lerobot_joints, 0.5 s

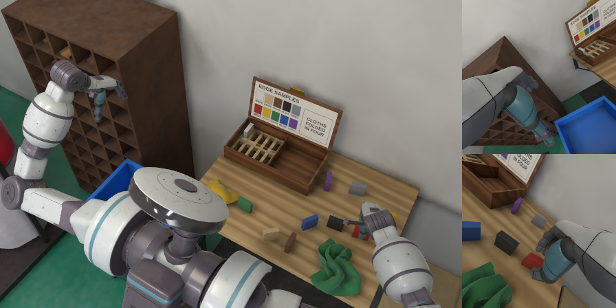R joints 105 81 -88 119 62 -49 35, 658 -383 69, 1 0 -100, 97 23 1, 44, tips 21 26 153, 30 90 154, 5 91 154. L joints 16 69 56 117 80 -101 10, 481 610 336, 0 0 -100, -100 0 0, 119, tips 21 14 152, 30 -130 154, 6 -130 154. Torso joints 430. Base. Camera -326 -427 1524, 54 34 -77, 52 -85 -1
{"right_j1.pos": 104.9, "right_j2.pos": 80.5, "right_j3.pos": -87.6, "right_j4.pos": 119.1, "right_j5.pos": 62.2, "right_j6.pos": -49.0, "right_j7.pos": 34.9, "right_grip.pos": 37, "right_thumb_x.pos": 21.1, "right_thumb_y.pos": 26.0, "right_thumb_z.pos": 153.2, "right_index_x.pos": 30.2, "right_index_y.pos": 89.6, "right_index_z.pos": 154.3, "right_middle_x.pos": 5.5, "right_middle_y.pos": 90.6, "right_middle_z.pos": 154.3, "left_j1.pos": 16.0, "left_j2.pos": 68.9, "left_j3.pos": 56.1, "left_j4.pos": 117.4, "left_j5.pos": 80.1, "left_j6.pos": -100.8, "left_j7.pos": 9.6, "left_grip.pos": 100, "left_thumb_x.pos": 21.4, "left_thumb_y.pos": 13.5, "left_thumb_z.pos": 151.9, "left_index_x.pos": 29.9, "left_index_y.pos": -129.6, "left_index_z.pos": 153.6, "left_middle_x.pos": 5.8, "left_middle_y.pos": -130.1, "left_middle_z.pos": 154.5, "t1.pos": 429.6, "forward.pos": 0.0, "left.pos": 0.0, "turn_left.pos": 0.0}

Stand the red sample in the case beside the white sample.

{"right_j1.pos": 104.6, "right_j2.pos": 80.5, "right_j3.pos": -87.7, "right_j4.pos": 119.1, "right_j5.pos": 61.9, "right_j6.pos": -48.7, "right_j7.pos": 35.0, "right_grip.pos": 28, "right_thumb_x.pos": 21.1, "right_thumb_y.pos": 32.0, "right_thumb_z.pos": 153.2, "right_index_x.pos": 30.2, "right_index_y.pos": 85.6, "right_index_z.pos": 154.3, "right_middle_x.pos": 5.5, "right_middle_y.pos": 85.6, "right_middle_z.pos": 154.3, "left_j1.pos": 16.0, "left_j2.pos": 69.0, "left_j3.pos": 56.1, "left_j4.pos": 117.4, "left_j5.pos": 80.1, "left_j6.pos": -100.8, "left_j7.pos": 9.6, "left_grip.pos": 100, "left_thumb_x.pos": 21.4, "left_thumb_y.pos": 13.5, "left_thumb_z.pos": 151.9, "left_index_x.pos": 29.9, "left_index_y.pos": -129.6, "left_index_z.pos": 153.6, "left_middle_x.pos": 5.7, "left_middle_y.pos": -130.1, "left_middle_z.pos": 154.5, "t1.pos": 429.7, "forward.pos": 0.1, "left.pos": 0.0, "turn_left.pos": 0.0}
